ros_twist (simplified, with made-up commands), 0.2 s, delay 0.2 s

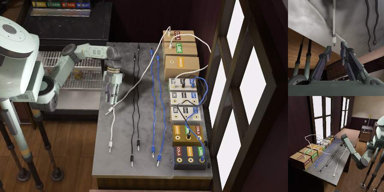R 555 41 71, -10 -52 -85, 80 -55 24, 27. Base. Camera 693 -1164 1433, 2 67 -74, 100 0 3

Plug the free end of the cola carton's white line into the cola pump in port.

twist: {linear: {x: 0.003, y: -0.005, z: -0.050}, angular: {x: 0.00, y: 0.00, z: 0.00}}
gripper: {position: 0.027}
cmd_vel: {linear: {x: 0.000, y: 0.000}, angular: {z: 0.00}}
